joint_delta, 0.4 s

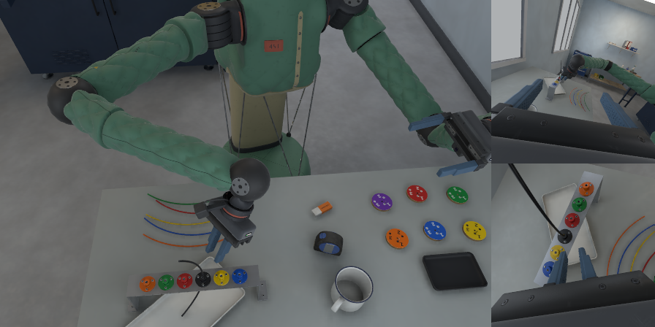R joints 102 54 -96 103 -112 101 -69, 832 -403 149, 25 -44 -86, -90 -43 -4, 22. L joints 58 22 -20 95 -69 74 -31, 821 67 355, -3 -100 -7, -100 3 8, 110. Torso joints 550. Camera 1207 -435 942, -60 17 -78, 27 96 0

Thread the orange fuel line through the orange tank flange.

R467550552499612450556500 L500500500500500500500500
